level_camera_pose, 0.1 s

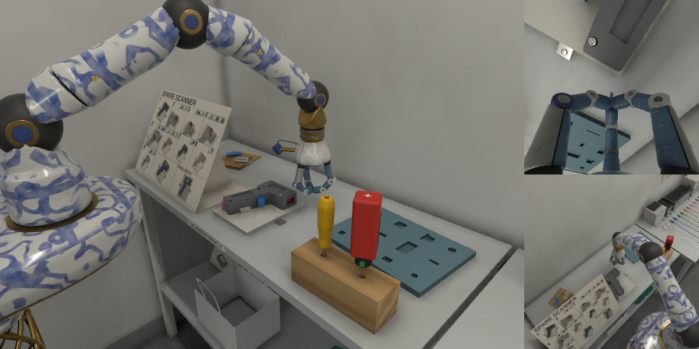R 108 445 849, 0 100 2, 76 -1 65, 3, tips 0 -9 131, 8 4 132, -9 5 132. Base. Camera 1303, -2 42 91, 100 5 0
R527611462500600502576499565003t500500500i500500500m500500500 B500500500

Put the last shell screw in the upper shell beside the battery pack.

R524611461499600501589500546000t500501499i497498498m503498497
